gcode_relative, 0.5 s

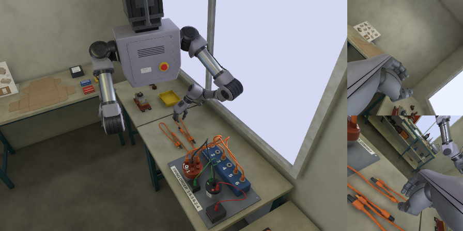R 40 -160 967, 13 3 -99, -22 98 0, 23, tips 15 28 125, 22 66 125, 5 66 126, -11 40 66, -27 38 60. L 286 226 1153, 70 -71 -7, -71 -69 -11, 29, tips 14 -25 124, 22 -69 125, 5 -69 125, -11 -40 66, -27 -38 59. Base. Camera -1092 175 1983, 75 -19 -64, -29 -95 -6

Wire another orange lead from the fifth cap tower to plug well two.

T1 G91 G1 X-18.9 Y-41.3 Z-67.4 A-2.2 B7.6 C-5.3 S23.3
T2 G91 G1 X0.0 Y0.0 Z0.0 A0.0 B0.0 C0.0 S28.8
